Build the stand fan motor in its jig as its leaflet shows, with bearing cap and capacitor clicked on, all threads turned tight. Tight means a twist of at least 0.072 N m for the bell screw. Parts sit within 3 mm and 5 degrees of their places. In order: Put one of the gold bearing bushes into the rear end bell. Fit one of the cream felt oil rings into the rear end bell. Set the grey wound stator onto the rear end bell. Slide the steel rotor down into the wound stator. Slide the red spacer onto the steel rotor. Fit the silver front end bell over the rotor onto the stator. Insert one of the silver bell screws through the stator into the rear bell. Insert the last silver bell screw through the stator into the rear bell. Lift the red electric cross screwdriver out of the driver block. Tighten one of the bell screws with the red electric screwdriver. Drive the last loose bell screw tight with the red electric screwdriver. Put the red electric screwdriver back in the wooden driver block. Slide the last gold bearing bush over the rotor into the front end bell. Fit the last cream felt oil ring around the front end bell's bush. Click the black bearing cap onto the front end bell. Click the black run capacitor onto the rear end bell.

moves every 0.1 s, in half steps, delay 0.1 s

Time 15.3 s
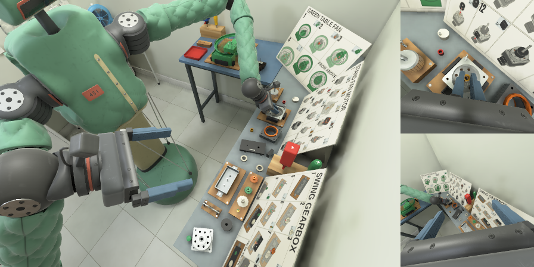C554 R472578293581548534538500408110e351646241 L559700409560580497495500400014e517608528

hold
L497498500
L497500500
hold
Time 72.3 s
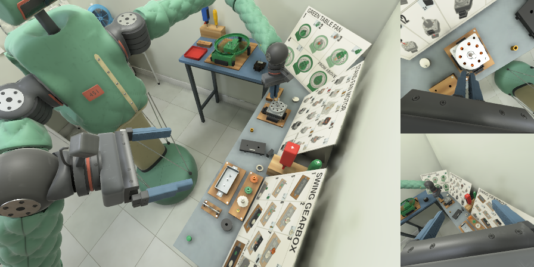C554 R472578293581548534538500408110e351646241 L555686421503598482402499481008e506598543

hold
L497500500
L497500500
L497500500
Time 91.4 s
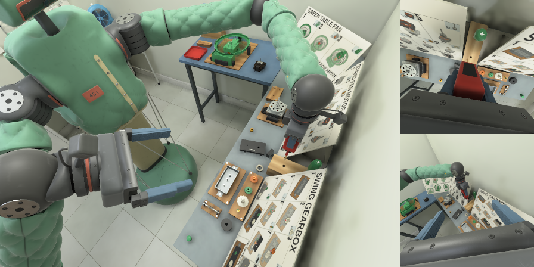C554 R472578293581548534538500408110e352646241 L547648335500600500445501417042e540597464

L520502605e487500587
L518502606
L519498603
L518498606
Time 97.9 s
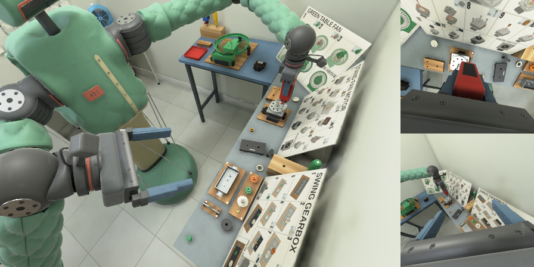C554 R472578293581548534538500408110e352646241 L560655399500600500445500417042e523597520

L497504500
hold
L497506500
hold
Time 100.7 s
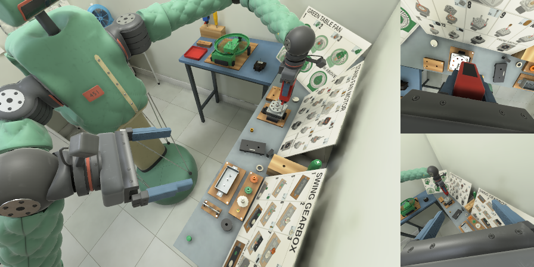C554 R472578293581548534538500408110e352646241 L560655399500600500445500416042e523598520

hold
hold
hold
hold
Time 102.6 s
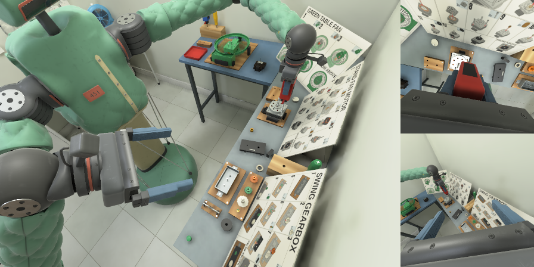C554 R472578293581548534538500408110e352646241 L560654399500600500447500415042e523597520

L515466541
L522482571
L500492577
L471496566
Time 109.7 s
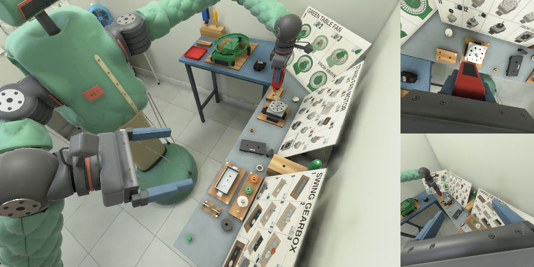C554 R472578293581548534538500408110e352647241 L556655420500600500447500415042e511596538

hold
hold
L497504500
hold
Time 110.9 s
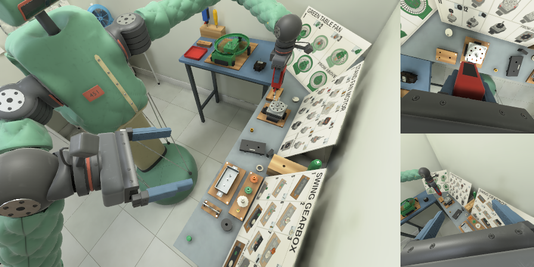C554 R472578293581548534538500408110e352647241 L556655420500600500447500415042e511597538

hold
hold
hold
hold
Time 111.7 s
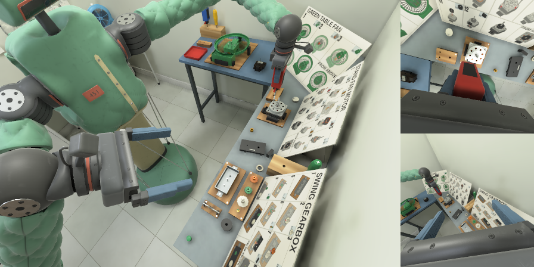C554 R472578293581548534538500408110e352647241 L556655419500600500448500415042e511597538

hold
hold
hold
L496500501499500498500
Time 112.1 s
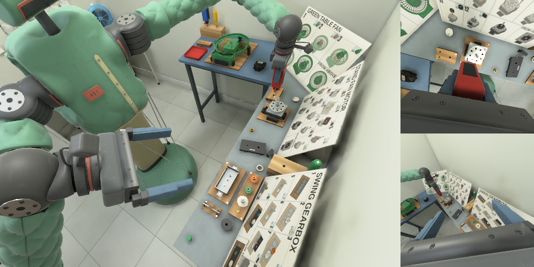C554 R472578293581548534538500408110e352647241 L556655419500600500448500414042e511597538

L496498501499498498500
L497496500500498500500
L497494500
L496488498
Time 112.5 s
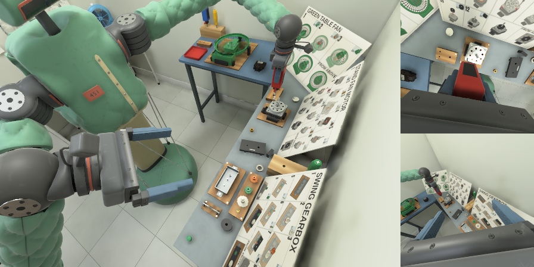C554 R472578293581548534538500408110e352647241 L556655420499600500450500414042e511597538

L494484499
L496484501
hold
hold
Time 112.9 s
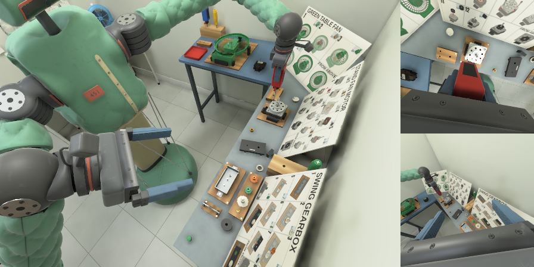C554 R472578293581548534538500408110e352646241 L556654419500600500450500414042e511596538

hold
L497476500
L496450498
L496424491
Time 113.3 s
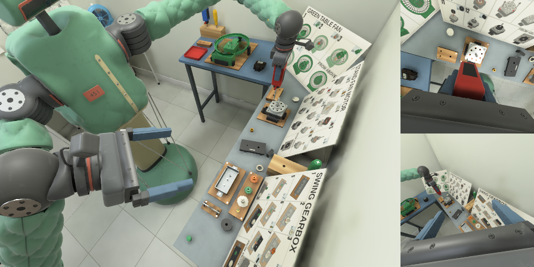C554 R472578293581548534538500408110e352647241 L556652420500600500450500414042e511596538

L495410479
L492422449
L488452419500502500500e554496425
L488482399e560500409
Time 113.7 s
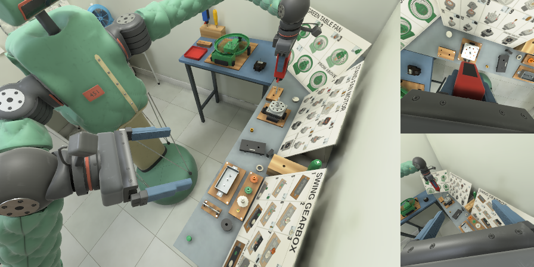C554 R472578293581548534538500408110e352647241 L555635411500600500449499414042e514595533

L487504395e557504406
L485516395499502498500e552508405
L483514396
L484512397500502500500
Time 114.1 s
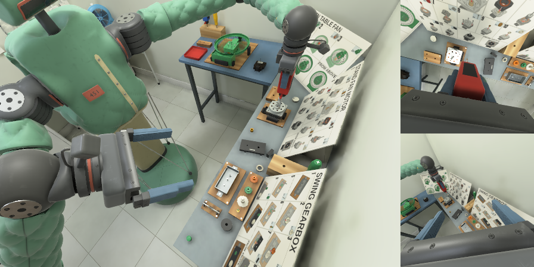C554 R473578293581548534538500408110e352646241 L553637388500600500448500415042e526595515

L484514397500502500500
L485514395499502498500
L486514396499502498500e532508395
Re504504502 L487512398
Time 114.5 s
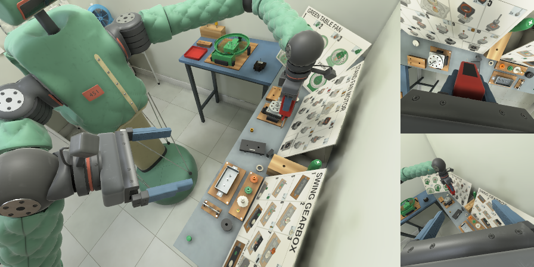C554 R472578293581548534538500408110e352646241 L551641368500600500447500415042e534597493

L486512396500502500500e523512389
L484512397e518518385
L483520403499502498500
L487518415
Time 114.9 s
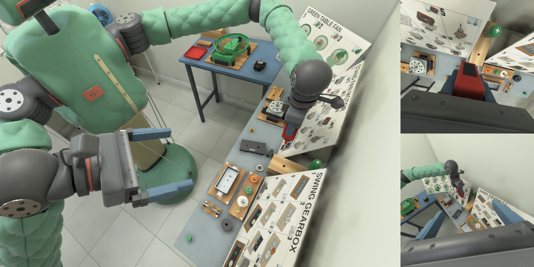C554 R472578293581548534538500408110e351646241 L548646342500600500446500416042e539599471

L491522440499502498500
L494524468
L497524492
L498524504
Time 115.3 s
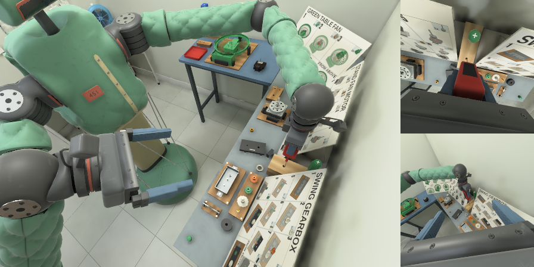C554 R472578293581548534538500408110e352646241 L547652330500600500445500417042e540601458

L498526504
L498538501
L497556500
L499576498
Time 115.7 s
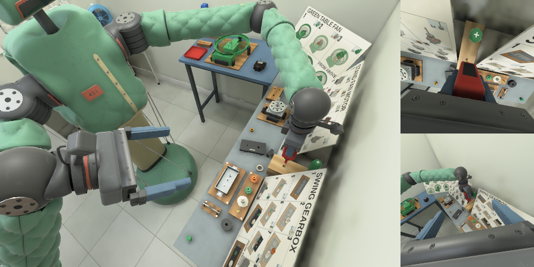C554 R471578294581547534538500408110e352646241 L546655331501600499445500416042e540603458

L502578499
L502526499
L495506504499500498518
hold
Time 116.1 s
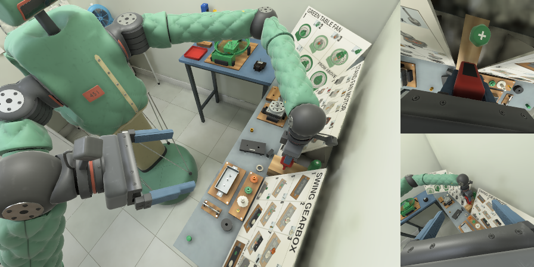C554 R473579293581548534538500408110e352646241 L547668330499600500445500417042e540609457

hold
hold
hold
hold
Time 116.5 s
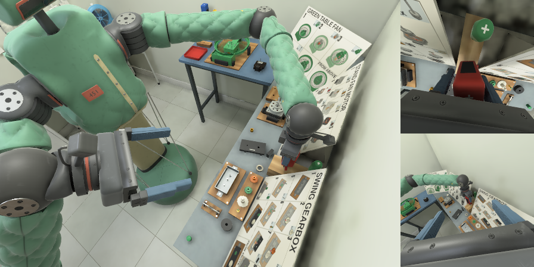C554 R472578293581548534538500408110e352646241 L546669331500600500445500417060e539609458

hold
hold
hold
hold
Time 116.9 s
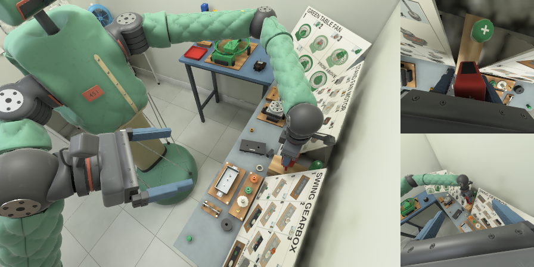C554 R472578293581548534538500408110e352646241 L547669331500600500445500417060e539609458

L497480500
L499458498e502484486
L498430501e503472488
L496410505e503470490
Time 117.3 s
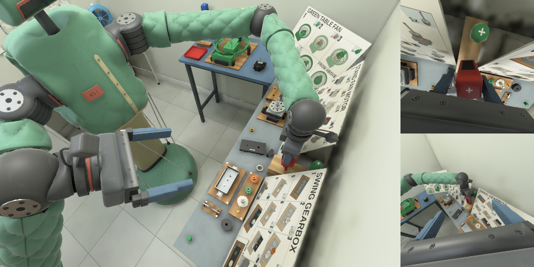C554 R472578293581548534538500408110e352646241 L547665330500600500445500417060e540607458

L492406516498500497500e502466503
L486422532495498494500
L479474555495498489500
L473528572493498488472
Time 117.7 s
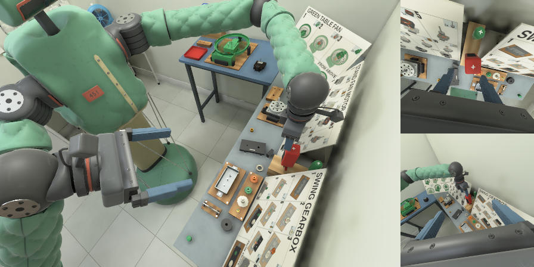C554 R472578293581548534538500408110e352646241 L545647334503600498445499416060e540599462

L471556576492498489500
L473562572491498487500
L474564569492496486500
L472562570493496488500
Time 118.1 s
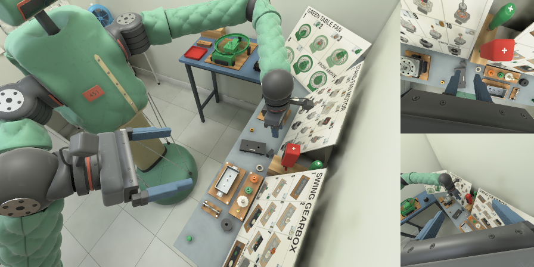C554 R472578293581548534538500408110e352646241 L540656350513599491447500415032e537603481

L471560569493498488500
L470564571493498488500
L472562570493498488500e476516565
L473562572492498486500e473512562
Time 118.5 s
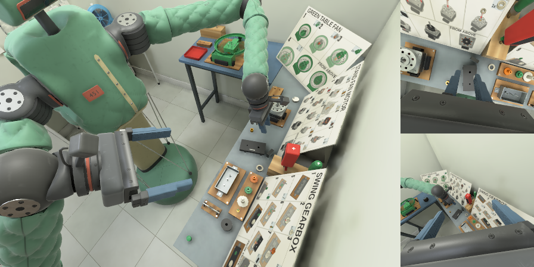C554 R472578293581548534538500408110e352646241 L534671365523596487449500414032e532608499

L474560569492498486500e472514560
L474560566492498489500e471514559
L476548555493498490500e476510542
L480540544496498491500e484506532
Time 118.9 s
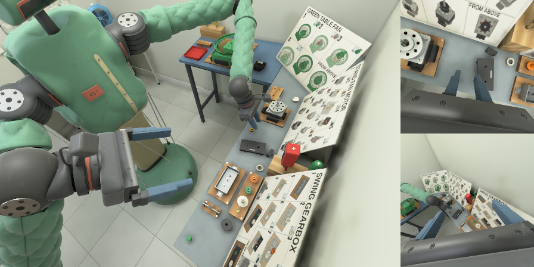C554 R472578293581548534538500408110e352646241 L528687383533592481450500413032e525610515

L489530525
L492524513499500498500
L496514505
L497508502
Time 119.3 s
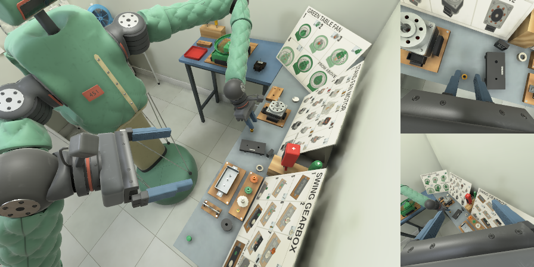C554 R472578293581548534538500408110e352646241 L526694388537591479451500413032e522611520

hold
hold
hold
L498516501
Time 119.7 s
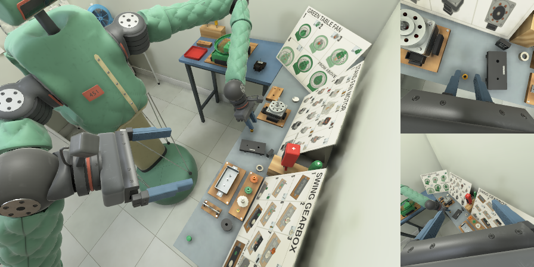C554 R472578293581548534538500408110e352646241 L526694388537591479451500413032e521611520

L498536501
L498544501
L498540501
L497526500
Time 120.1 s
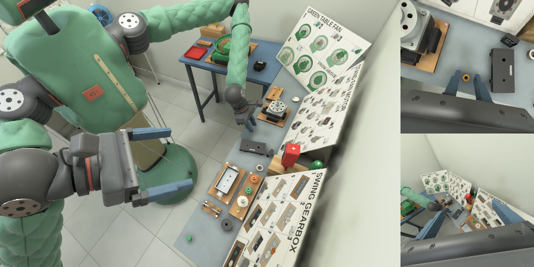C554 R472578293581548534538500408110e352646241 L526701388537591479451500413032e522614519

L496512501
hold
hold
L499496498499500498476
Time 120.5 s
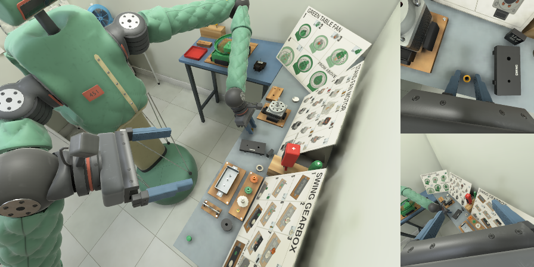C554 R472578293581548534538500408110e352646241 L526706388537591479451500413032e522615518

hold
hold
hold
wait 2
L500480503
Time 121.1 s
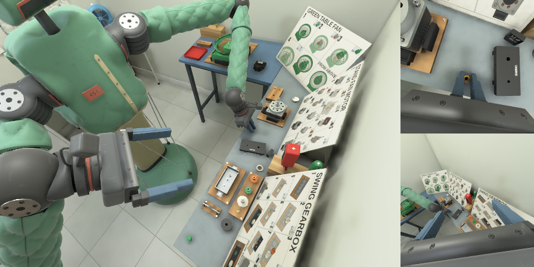C554 R472578293581548534538500408110e352646241 L526706388537590479451500413014e522615518

L506460508500498500500
L525446521500496500500
L545440534500494500500
L558436545500494500500
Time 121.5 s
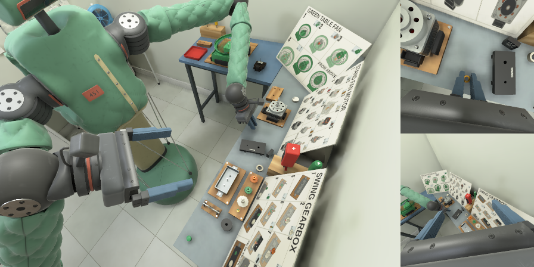C554 R472578293581548534538500408110e352646241 L528700389537590479452499413014e520612522

L560436545502494499500
L562436547502494499500
L559436543500494500500
L554442540500494500500
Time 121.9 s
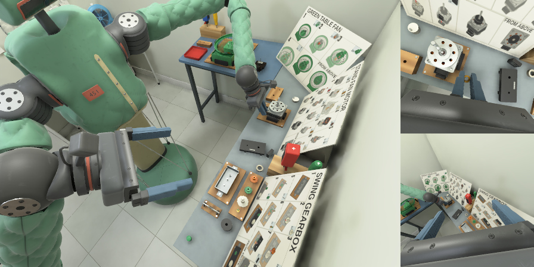C554 R472578293581548534538500408110e352646241 L543685400538590481456500410014e514604533

L545452534499494498500
L533464525
L523472518500498500500
L513480511500498500500
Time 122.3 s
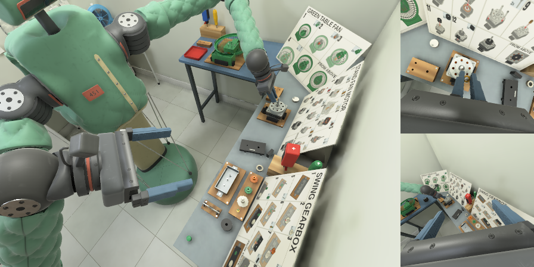C554 R472578293581548534538500408110e352646241 L553675408539590482459499409014e509600540

L508486507502498499500
L504490505
L502492503
hold
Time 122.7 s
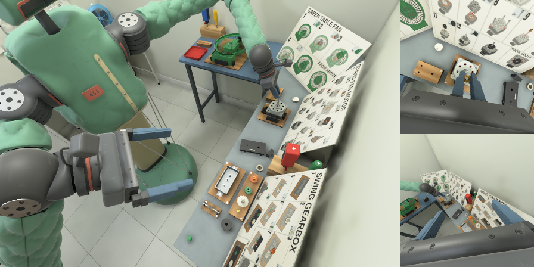C554 R472578293581548534538500408110e352646241 L556673410539590483460500408014e508599541

hold
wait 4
L500496500
L503496498
L506496495
